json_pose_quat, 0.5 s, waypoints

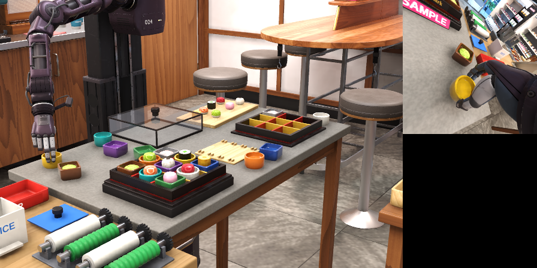R 312 -656 36, 0 0 -100, 79 -62 0, 58, tips 13 4 105, 20 75 105, 6 74 105, -8 34 56, -18 33 50. Base. Camera 1602 -1562 607, -59 74 -32, 78 62 -1
{"arm": {"position": [0.312, -0.656, 0.036], "rotation": [0.000, 0.900, 0.437, 0.001], "gripper": 0.058, "thumb": [0.013, 0.004, 0.105], "index": [0.020, 0.075, 0.105], "middle": [0.006, 0.074, 0.105], "ring": [-0.008, 0.034, 0.056], "little": [-0.018, 0.033, 0.050]}, "base": [0.000, 0.000, 0.000]}

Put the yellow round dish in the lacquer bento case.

{"arm": {"position": [0.312, -0.656, 0.037], "rotation": [0.000, 0.898, 0.441, 0.001], "gripper": 0.038, "thumb": [0.013, 0.015, 0.104], "index": [0.020, 0.069, 0.105], "middle": [0.006, 0.067, 0.105], "ring": [-0.008, 0.034, 0.054], "little": [-0.018, 0.033, 0.049]}}
